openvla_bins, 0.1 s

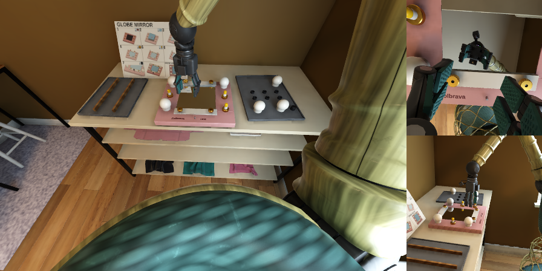R -68 -204 643, -2 60 80, 96 23 -15, 66. Base. Head -19 52. Camera 521, 0 -61 -79

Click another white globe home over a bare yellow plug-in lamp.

148 128 128 128 128 128 151 128 128 128 128 128
